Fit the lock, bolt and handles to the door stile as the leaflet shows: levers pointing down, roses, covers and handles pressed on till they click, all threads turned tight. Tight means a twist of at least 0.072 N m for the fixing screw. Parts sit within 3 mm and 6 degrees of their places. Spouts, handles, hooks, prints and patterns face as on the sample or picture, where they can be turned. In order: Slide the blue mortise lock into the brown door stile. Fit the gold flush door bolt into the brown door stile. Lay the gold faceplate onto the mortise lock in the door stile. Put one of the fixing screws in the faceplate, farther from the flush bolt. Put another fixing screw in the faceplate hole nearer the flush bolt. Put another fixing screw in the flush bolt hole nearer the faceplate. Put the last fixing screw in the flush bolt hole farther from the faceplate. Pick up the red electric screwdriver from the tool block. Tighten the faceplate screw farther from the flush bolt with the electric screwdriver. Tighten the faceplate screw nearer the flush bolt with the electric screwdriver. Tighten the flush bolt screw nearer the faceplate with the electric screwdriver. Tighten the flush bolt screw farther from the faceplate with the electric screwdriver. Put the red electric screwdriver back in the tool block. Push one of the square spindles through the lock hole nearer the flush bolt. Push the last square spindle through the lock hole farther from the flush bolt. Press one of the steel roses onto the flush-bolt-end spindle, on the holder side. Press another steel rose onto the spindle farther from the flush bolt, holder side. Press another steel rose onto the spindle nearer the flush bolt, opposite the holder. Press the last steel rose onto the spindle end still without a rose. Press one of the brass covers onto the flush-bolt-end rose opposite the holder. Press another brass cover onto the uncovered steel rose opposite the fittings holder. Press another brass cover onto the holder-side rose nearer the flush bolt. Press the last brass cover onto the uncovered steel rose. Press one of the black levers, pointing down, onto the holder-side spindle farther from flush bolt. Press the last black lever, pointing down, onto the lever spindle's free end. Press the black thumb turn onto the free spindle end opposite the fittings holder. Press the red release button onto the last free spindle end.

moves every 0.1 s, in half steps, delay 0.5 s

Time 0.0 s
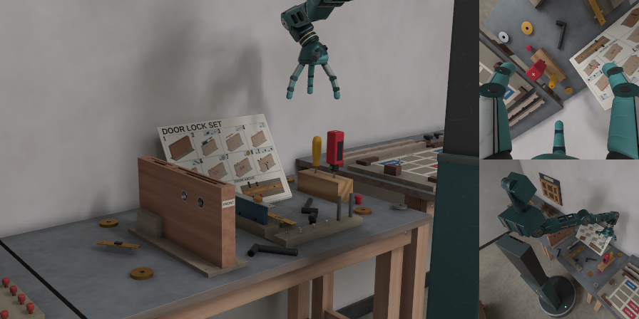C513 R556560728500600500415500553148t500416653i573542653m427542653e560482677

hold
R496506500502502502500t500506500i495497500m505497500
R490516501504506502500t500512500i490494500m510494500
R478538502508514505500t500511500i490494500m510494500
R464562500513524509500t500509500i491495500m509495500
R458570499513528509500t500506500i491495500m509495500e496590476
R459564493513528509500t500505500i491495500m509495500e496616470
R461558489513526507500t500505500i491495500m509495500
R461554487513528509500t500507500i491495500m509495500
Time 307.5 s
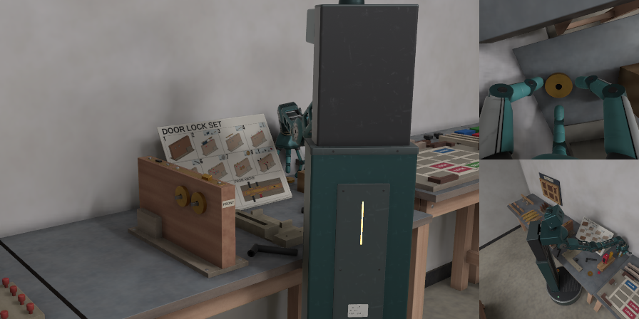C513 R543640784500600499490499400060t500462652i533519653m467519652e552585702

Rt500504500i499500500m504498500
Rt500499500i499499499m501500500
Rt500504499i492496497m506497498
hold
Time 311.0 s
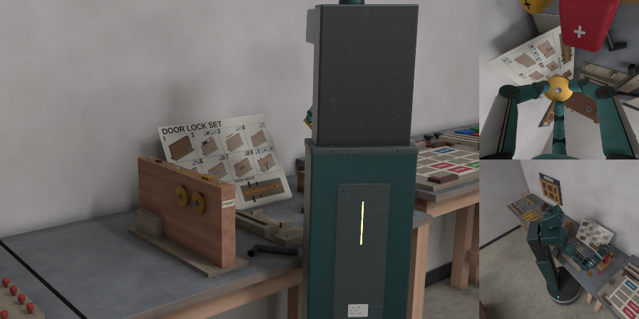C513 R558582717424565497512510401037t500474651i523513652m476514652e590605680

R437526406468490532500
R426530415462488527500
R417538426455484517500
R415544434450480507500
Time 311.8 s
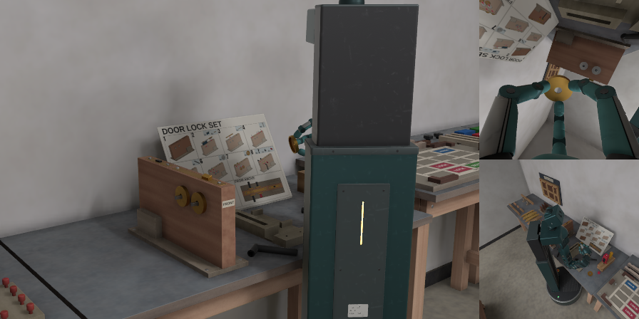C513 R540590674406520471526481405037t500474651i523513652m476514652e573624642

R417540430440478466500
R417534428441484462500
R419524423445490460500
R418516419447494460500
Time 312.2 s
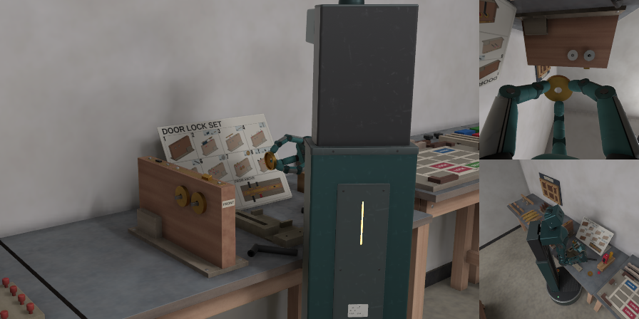C513 R522599660413507450539446425037t500474651i523513652m476514652e563625626

R422508419451500461500
R428502423455504463500
R444498440468506472500
R459496459479504481500
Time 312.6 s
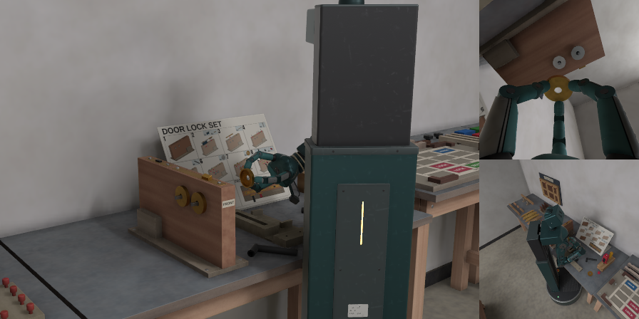C513 R505607645423501436531413462037t500474651i523513652m476514652e567624619

R475496480489502491500
R485498491
hold
R498500498
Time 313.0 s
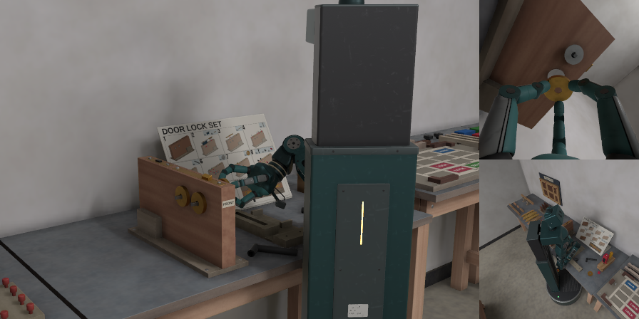C513 R491608628423499436506400494037t500474651i523513652m476514652e573624620

hold
hold
hold
R492500501
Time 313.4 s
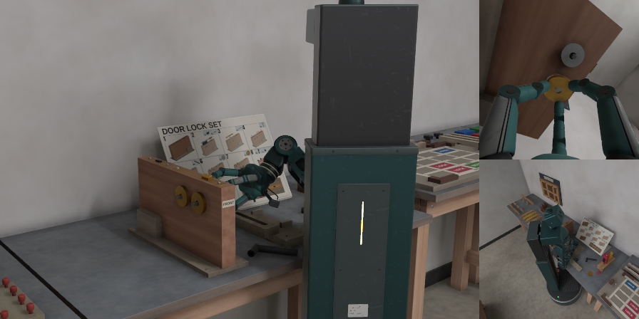C513 R486608624423500437500400500037t500474651i523513652m476514652e574624623

R484500499500502502500
R478502498498504502500
R478502496
R479502491500502500500
R481500489500502500500
R483500489
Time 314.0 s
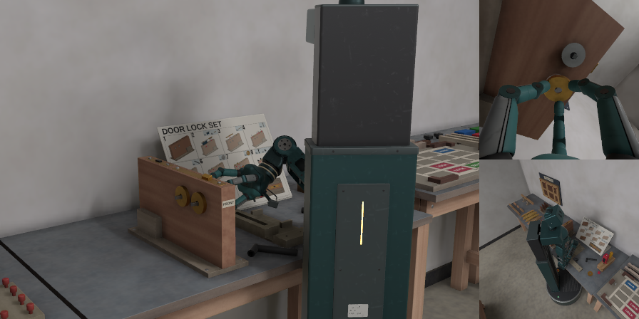C513 R485608624423500437500400500037t500474651i523513652m476514652e574624624

R487500491
R489500493
R492500495
hold
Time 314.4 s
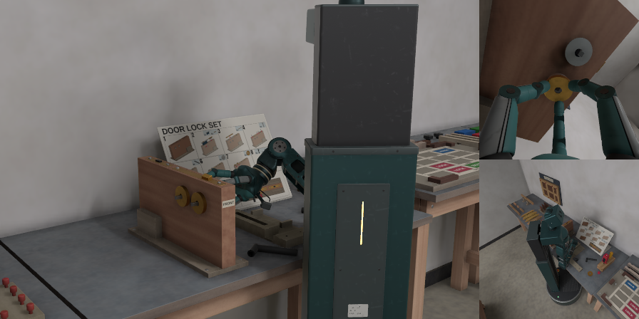C513 R480609622421499438501400501037t500474651i523513652m476514652e573624625

hold
hold
R496500496
R491500493
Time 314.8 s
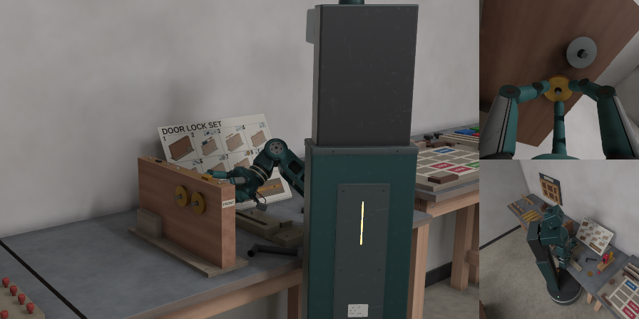C513 R478609620421499439501400501037t500474651i523513652m476514652e573624626

R487500489
R483500485
R479500481
R475500480
R475500480
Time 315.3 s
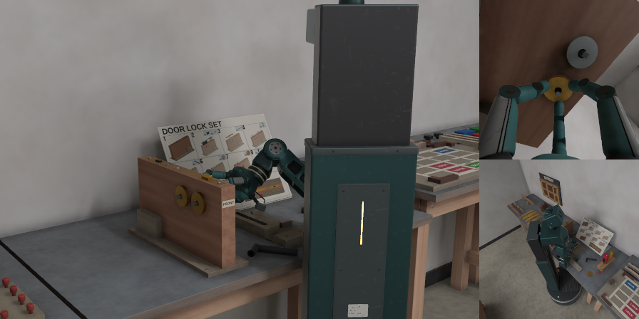C513 R477609620421499439501400501037t500474651i523513652m476514652e572624627

hold
hold
R483500487
R489500491i484491493
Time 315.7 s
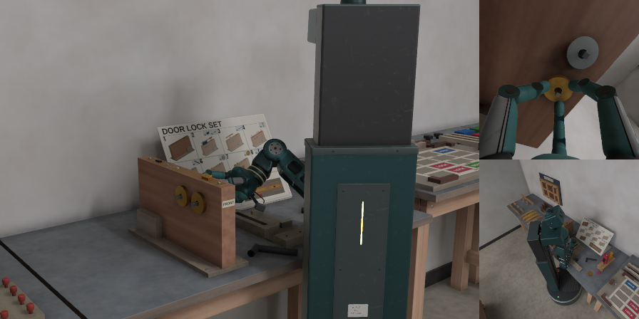C513 R477609620421498439501400501037t500474650i523513652m476514652e572624627

R494500494t500504499i490494496m509495496
R498500498t500495501i501501499m499501499
R500500498t500488502i509505501m492505501
R502500500t500487502i511506501m490506501
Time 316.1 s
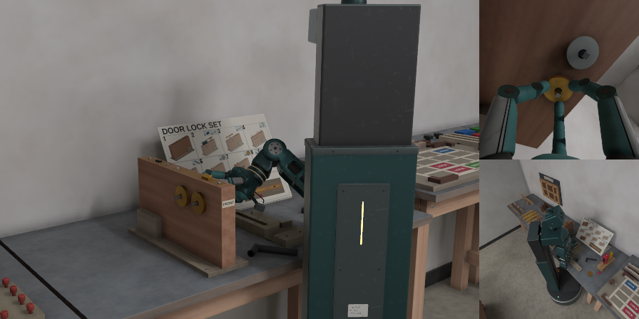C513 R477608620421499439501400501037t500474650i523513651m476514651e572624627

R504500502t500487502
R509500507t500496501m497502501
R519500517t500500501
R530500524t500502500
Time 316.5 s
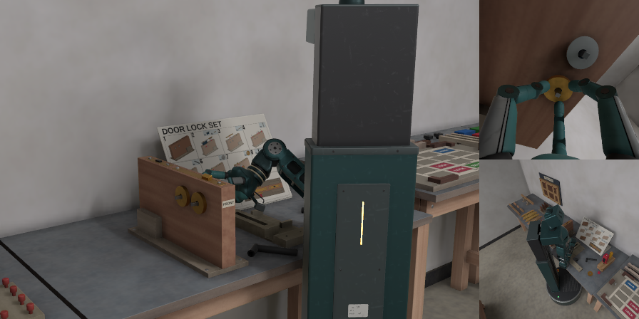C513 R477608620421499439501400501038t500473650i523513651m475514651e572624627

R532500524
R525500518
R513500511
hold
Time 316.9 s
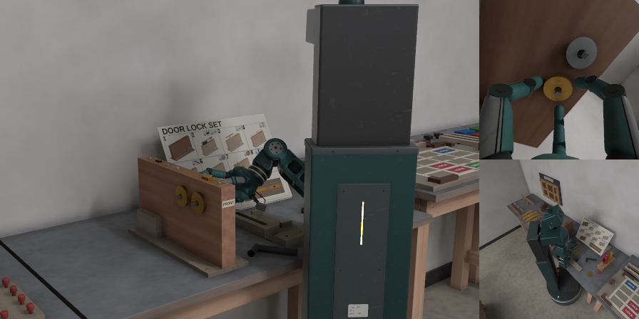C513 R478608621421499439501400501061t500460653i533519652m466519652e572624627

R500500500
hold
hold
R500496500
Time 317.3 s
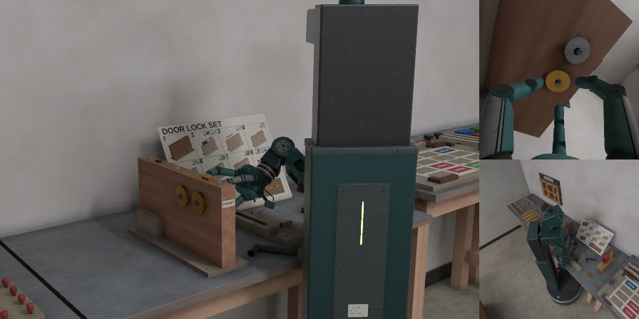C513 R484608625421499439501400501060t500462653i533519652m467519653e574624624

R500486500e500486500
R500476500e500474500
R500466500e502464500
R500460500e500460500
R500450500e496456502
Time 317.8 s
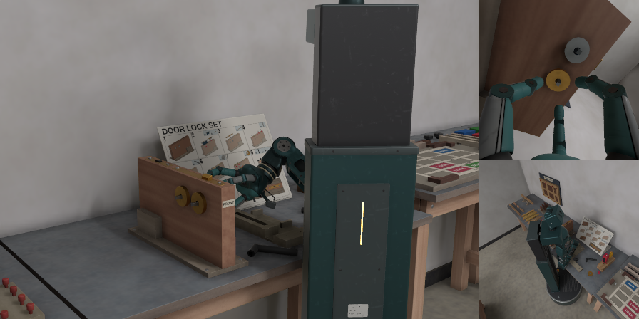C513 R484608625421499439501400501060t500462653i533519652m467519653e574624624

R500446500e494456504
R500448500e496458504
R500456500e498458502
R500460500e502458498
